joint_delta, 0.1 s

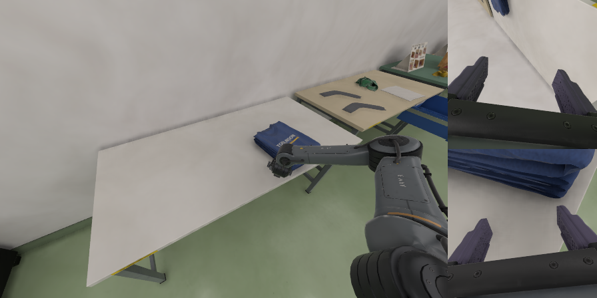R joints 92 84 -123 103 -59 -46 -1, 381 -635 840, 20 -60 -77, -95 -32 0, 94. L joints 33 71 -10 115 -63 35 124, 459 240 1155, 23 -88 -42, 39 48 -79, 94. Torso joints 397. Base. Head -43 46. Camera 219 -55 1531, 51 -47 -72, -68 -73 0

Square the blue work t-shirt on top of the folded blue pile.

R496576497560571464386500 B500500500
